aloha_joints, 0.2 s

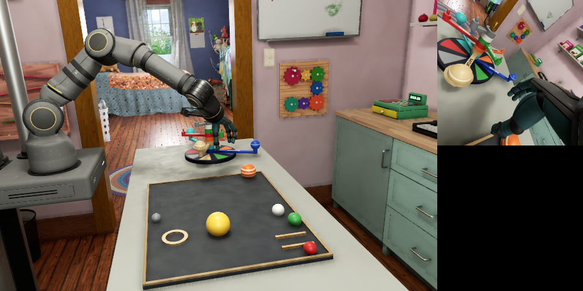R joints -13 40 -34 89 -105 -55 80, 580 5 108, 6 5 -100, 72 69 8, 60, tips 13 3 104, 18 76 106, 3 75 105. Torso joints 558. Base. Camera 403 -1028 421, 14 95 -29, 99 -17 -5
[-0.231, 0.706, -0.588, 1.555, -1.830, -0.958, 1.395, 0.74, 0.013, 0.003, 0.104, 0.018, 0.076, 0.106, 0.003, 0.075, 0.105, 0.558, 0.000, 0.000, 0.000]

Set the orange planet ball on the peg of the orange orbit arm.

[-0.055, 0.922, -0.554, 1.276, -1.739, -1.010, 1.406, 0.74, 0.013, 0.004, 0.104, 0.017, 0.076, 0.106, 0.003, 0.075, 0.105, 0.558, 0.000, 0.000, 0.000]
